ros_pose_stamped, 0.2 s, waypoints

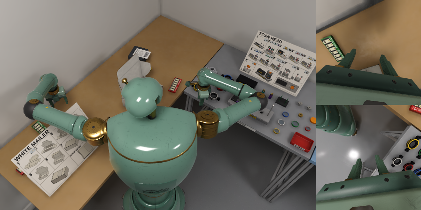R 363 -301 1043, -1 0 -100, 100 0 -1, 40. L 452 536 983, 0 0 -100, 25 -97 0, 71. Base. Camera -571 27 2301, 59 -5 -81, -8 -100 0
right_pose: {position: {x: 0.3633, y: -0.3009, z: 1.0426}, orientation: {x: -0.706, y: -0.708, z: 0.003, w: 0.002}}
right_gripper: {position: 0.0397}
left_pose: {position: {x: 0.4517, y: 0.5356, z: 0.9826}, orientation: {x: 0.992, y: 0.128, z: 0.001, w: 0.001}}
left_gripper: {position: 0.0711}
base: {forward: 0.0000, left: 0.0000, turn_left: 0.000}

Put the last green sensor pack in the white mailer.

right_pose: {position: {x: 0.3632, y: -0.3012, z: 1.0426}, orientation: {x: -0.706, y: -0.708, z: 0.003, w: 0.002}}
left_pose: {position: {x: 0.4210, y: 0.5744, z: 0.9698}, orientation: {x: 0.978, y: 0.210, z: 0.002, w: -0.001}}
